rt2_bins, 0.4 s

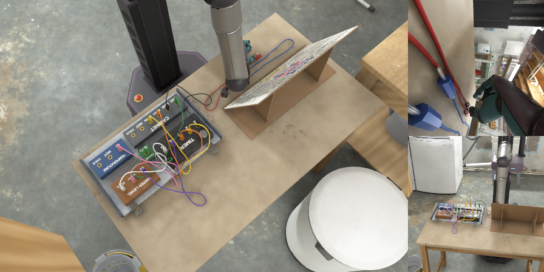R 379 165 10, 2 81 -58, -100 6 6, 9, tips 13 30 124, 16 65 125, 6 43 74, -10 40 66, -21 39 59. Base. Camera 930 -433 1149, -33 21 -92, 63 77 -5

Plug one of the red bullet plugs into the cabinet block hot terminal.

0 130 128 120 128 128 128 223 129 128 128 128 128 128 128 128 128 128 128 128 128 128 128 128 128 128
